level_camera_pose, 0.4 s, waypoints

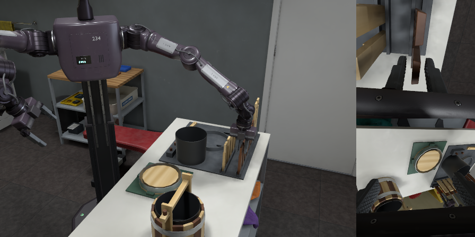R -475 563 1033, 46 82 32, 7 -40 91, 110. L 284 819 1294, 0 100 0, 92 1 -38, 27. Base. Camera 1778, -1 45 89, 100 1 0
R381641508546582532507460591110 L571705573500600500592501462027 B500500500

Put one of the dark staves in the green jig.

R381641508546583532508460591110 L571705573500600500593500463000
